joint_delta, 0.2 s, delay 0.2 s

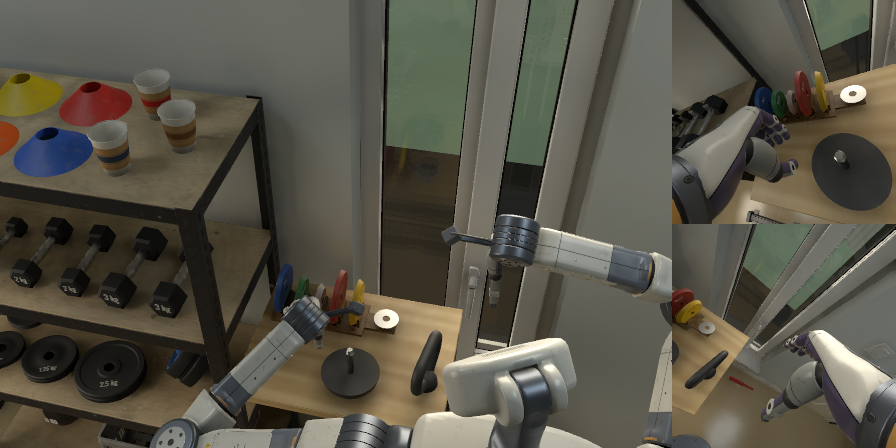R joints 118 11 -73 100 -97 106 -93, 448 50 391, 0 0 -100, 100 0 0, 96, tips 15 -12 123, 21 106 124, 4 106 125, -13 107 122, -28 104 102. L joints -11 70 21 133 49 -85 58, 442 408 141, 9 -6 -99, -90 -43 -6, 33, tips 15 -22 125, 21 -69 126, 4 -70 125, -12 -70 122, -28 -72 109. Torso joints 630. Base. Camera -564 80 1408, 72 20 -67, 24 -97 -3

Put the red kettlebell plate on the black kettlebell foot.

R500500500499500499499500 L806479176426393424677489t500491499i500506499m500505499r500503500l500504500 B500500500
